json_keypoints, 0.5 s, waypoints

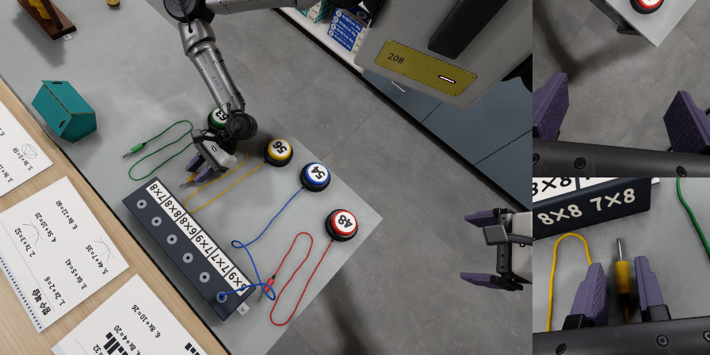R 440 -404 25, 75 -38 -54, -46 -89 0, 28. L 454 170 291, -5 -31 -95, -99 -11 8, 94. Base. Camera 728 -180 775, -43 -6 -90, -40 91 13
{"right": {"points": [350.0, -358.3, 90.0, 450.8, -383.3, 25.4, 429.1, -425.6, 25.4]}, "left": {"points": [460.0, 207.0, 405.4, 398.0, 164.1, 296.0, 510.9, 176.3, 286.6]}, "base": [0.0, 0.0, 0.000]}

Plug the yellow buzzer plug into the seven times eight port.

{"right": {"points": [349.9, -358.4, 88.9, 444.4, -395.7, 24.4, 435.3, -413.5, 24.3]}, "left": {"points": [460.1, 206.8, 405.3, 398.1, 163.8, 295.9, 511.1, 176.1, 286.5]}}
